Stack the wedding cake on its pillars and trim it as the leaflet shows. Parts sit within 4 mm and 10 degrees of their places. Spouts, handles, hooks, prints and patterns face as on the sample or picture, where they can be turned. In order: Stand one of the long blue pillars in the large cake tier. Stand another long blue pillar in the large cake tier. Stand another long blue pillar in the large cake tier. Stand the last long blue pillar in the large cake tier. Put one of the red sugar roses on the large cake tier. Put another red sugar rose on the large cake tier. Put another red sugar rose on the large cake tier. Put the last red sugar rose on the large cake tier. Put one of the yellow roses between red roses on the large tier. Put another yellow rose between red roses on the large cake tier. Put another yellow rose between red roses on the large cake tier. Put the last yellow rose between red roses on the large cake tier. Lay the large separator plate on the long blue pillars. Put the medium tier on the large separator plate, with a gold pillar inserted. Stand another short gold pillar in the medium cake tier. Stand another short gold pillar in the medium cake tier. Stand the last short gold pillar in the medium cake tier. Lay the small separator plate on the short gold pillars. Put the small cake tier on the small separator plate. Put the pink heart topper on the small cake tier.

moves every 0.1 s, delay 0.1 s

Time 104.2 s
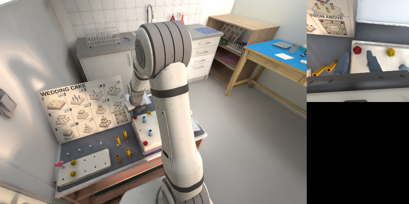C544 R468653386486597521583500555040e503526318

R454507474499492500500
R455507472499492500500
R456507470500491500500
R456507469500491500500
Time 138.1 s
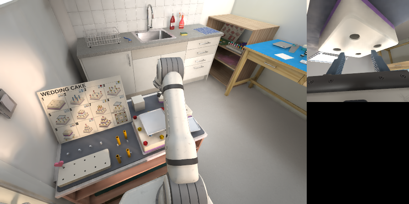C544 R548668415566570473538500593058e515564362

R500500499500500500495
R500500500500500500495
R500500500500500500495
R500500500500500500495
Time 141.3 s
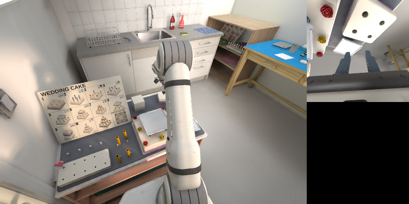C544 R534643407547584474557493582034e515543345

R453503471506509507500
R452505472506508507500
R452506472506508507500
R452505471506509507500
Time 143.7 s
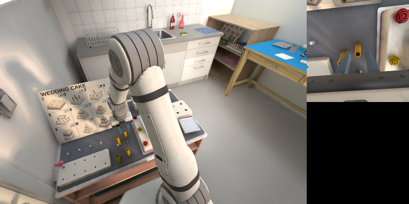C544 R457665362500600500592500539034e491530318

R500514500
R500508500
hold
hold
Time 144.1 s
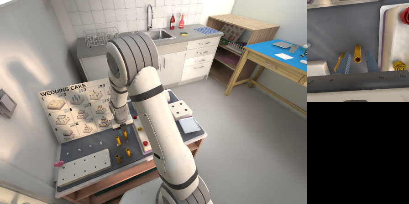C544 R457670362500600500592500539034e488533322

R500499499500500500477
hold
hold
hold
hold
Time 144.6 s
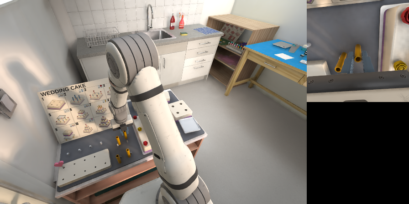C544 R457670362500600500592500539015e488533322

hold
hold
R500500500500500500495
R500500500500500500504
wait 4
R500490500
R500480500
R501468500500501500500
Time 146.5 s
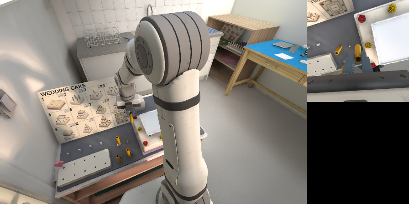C544 R474636370499600500598501517015e509520305

R550499525501508499500
R550500525501508499500
R550500525500508499500
R551501525500508499500
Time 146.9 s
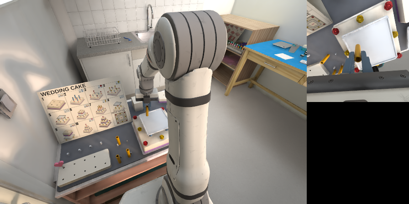C544 R493635380499600500600501507015e514520308

R550501525500508499500
R550500524500508499500
R550500524501508500500
R550500525501508500500
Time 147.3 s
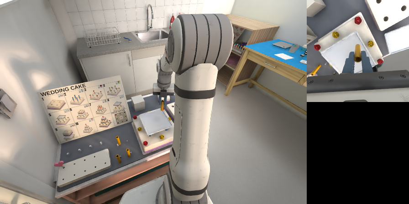C544 R515634391499600500600501494015e520523314

R550500525500508499500
R550502525500508499500
R549504524500508499500
R547511523500509500500
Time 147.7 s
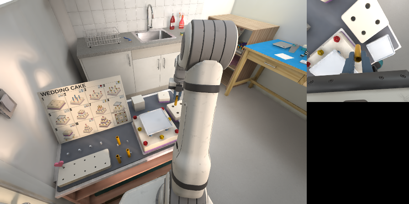C544 R537635402499600500598501482015e528527323

R543521521500510500500
R531534516501510499500
R519540510501508499500
R508534504500505499500
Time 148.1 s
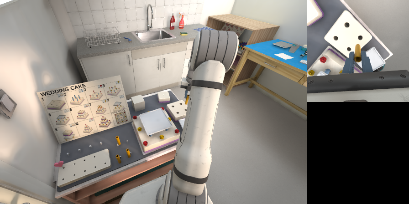C544 R556646411499600500594501467015e538537337

R502523501500502500500
R499511499501501500500
R499504499
hold
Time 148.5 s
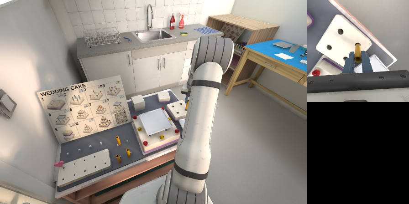C544 R557655412500600500593500463015e539539340

hold
R499504500
R499509499
R499510500
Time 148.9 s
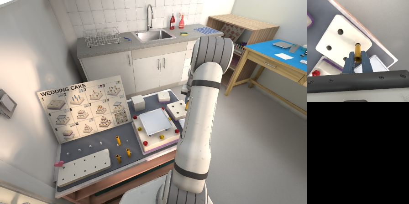C544 R557656412500600500593500463015e539540341

R500508500
R500509500
R500514500
R500516500
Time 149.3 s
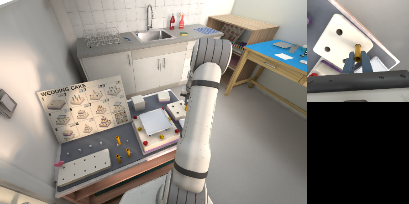C544 R557659412500600501593500463015e539541342

R500516500
R500512500
hold
hold
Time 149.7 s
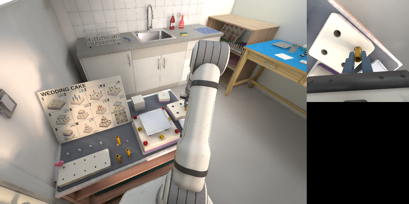C544 R557664412500600500593500463015e540543344

hold
R500499500
R500495500
R500491500
R500488500
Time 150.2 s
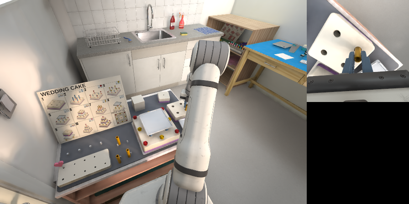C544 R557664411500600500593500463015e540543343

R500488500
R500489500
hold
R500496500
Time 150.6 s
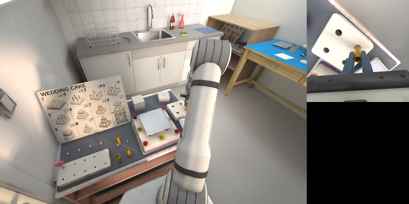C544 R557660411500600500593500463015e539541342

R500497500
hold
hold
R500503500
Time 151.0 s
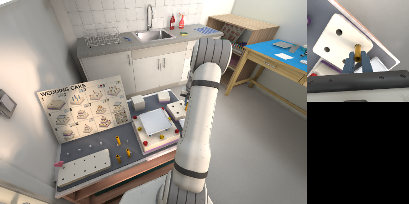C544 R557659411500600500593500463015e539541341

R500507500
R500511500
R500513500
R501511500501500503500
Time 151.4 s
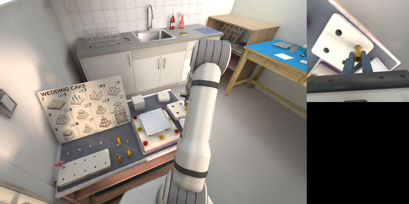C544 R557662412500600500593500463015e540542343

R502507499502500506500
R502504499503500507500
R502502499503500506500
R502501499502500506500
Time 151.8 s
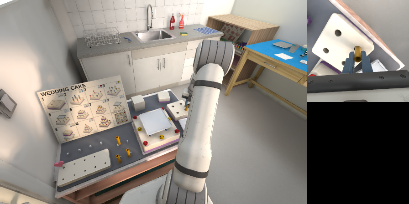C544 R558663411492600504593509463015e542542343

R502499500502500505500
R501497500502500504500
R501495499
R500492499
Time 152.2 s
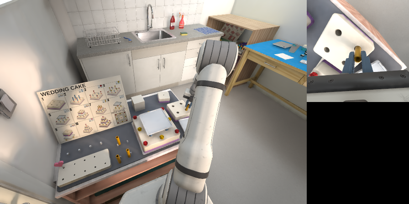C544 R558663411487599505592514464015e544542341

R500490500
hold
hold
R499495499
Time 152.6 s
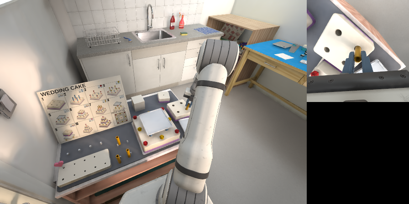C544 R558661411487599505592514464015e544541341

R499495499
hold
hold
R500489500
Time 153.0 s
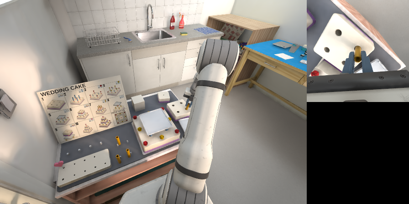C544 R558661411487599505592514464015e544541340

R500481499
R500470499
R499463498
R496459497
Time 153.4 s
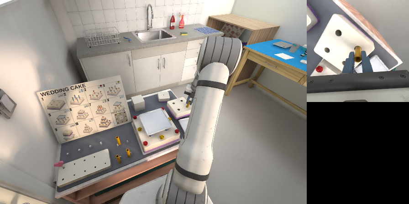C544 R558653411487599505592514464015e543539337

R493459495
R490461491
R486464486
R481469482
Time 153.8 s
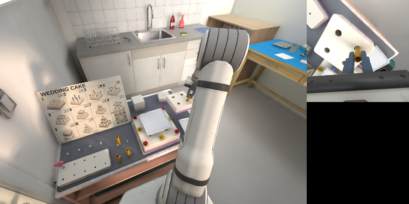C544 R555637408487599506592514463015e539532329

R477475479
R475481477
R474485475
R473488474502500502500
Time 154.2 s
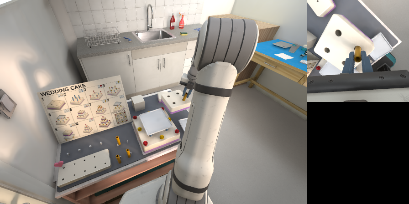C544 R545628398487599506592514464015e534525317

R472489474
R472490474
R472491474
R472491473
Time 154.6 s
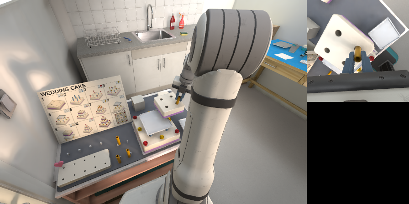C544 R533625387487599507592514464015e528519305

R472491473
R472493474
R473495475
R476501478
